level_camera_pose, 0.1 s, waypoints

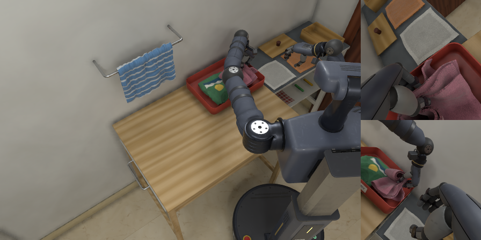R 467 1055 1080, -20 96 19, -70 -28 66, 39, tips 15 19 124, 21 74 125, 4 74 125, -13 75 122, -28 77 110. L 257 1204 1203, -32 93 -20, -78 -37 -50, 2, tips 18 -33 125, 22 -53 126, 2 -48 125, -13 -47 122, -28 -49 110. Base. Camera 2099, -7 81 58, 100 8 0
R617764520480596519430472566039t500500500i500500500m500500500r500500500l500500500 L564801551468593480422463450002t500500500i500500500m500500500r500500500l500500500 B500500500

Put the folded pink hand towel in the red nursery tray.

R617764520480596519430472566040t501500500i500499500l500499500 L566801551470593481422464449000t503453474i496528485m504512493l500499500 B501500500
